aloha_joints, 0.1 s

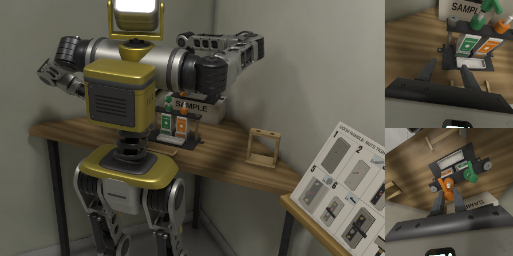R joints 93 15 -98 87 93 -82 85, 453 -15 215, 1 0 -100, 23 97 0, 21. L joints 51 46 -111 130 -18 -78 -81, 355 120 89, 77 -15 -61, -19 -98 0, 60. Torso joints 476. Base. Camera -1036 -500 848, 85 26 -45, 31 -95 5
[0.887, 0.811, -1.931, 2.276, -0.313, -1.361, -1.415, 0.55, 1.620, 0.261, -1.718, 1.515, 1.621, -1.437, 1.482, 0.19, 0.476, 0.000, 0.000, 0.000]

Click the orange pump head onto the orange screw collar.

[0.887, 0.812, -1.931, 2.276, -0.313, -1.360, -1.414, 0.55, 1.617, 0.260, -1.719, 1.514, 1.619, -1.436, 1.479, 0.00, 0.476, 0.000, 0.000, 0.000]
